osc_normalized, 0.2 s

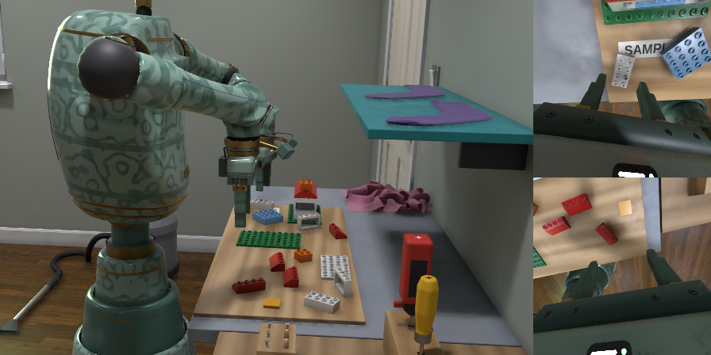R 324 -331 189, 1 0 -100, 0 -100 0, 75. L 324 277 82, 1 1 -100, -28 -96 -1, 50. Base. Camera 433 -1426 551, -6 97 -25, 100 6 2

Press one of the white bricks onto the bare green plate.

[0.000, 0.000, 0.000, 0.000, 0.000, 0.000, -0.36, 0.003, 0.001, -0.116, -0.007, 0.000, 0.007, 0.27, 0.000, 0.000, 0.000]
